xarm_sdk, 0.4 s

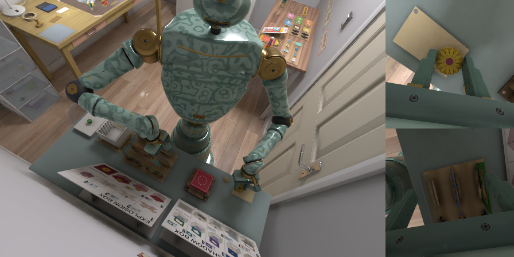R 337 -144 158, 12 31 -94, 93 -38 0, 100. L 428 248 48, 31 2 -95, 6 -100 0, 38. Base. Camera 666 -71 963, -51 5 -86, -7 99 10
right.set_servo_cartesian([337.4, -144.4, 158.0, -179.7, -19.3, 67.8])
right.set_gripper_position(771)
left.set_servo_cartesian([427.7, 248.1, 47.9, -179.8, -18.3, 3.6])
left.set_gripper_position(296)
base.move(0.0, 0.0, 0.0)

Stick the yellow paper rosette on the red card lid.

right.set_servo_cartesian([337.4, -144.3, 157.9, -179.7, -19.3, 67.8])
left.set_servo_cartesian([423.1, 190.1, 96.9, -179.7, -18.2, -0.7])
left.set_gripper_position(278)
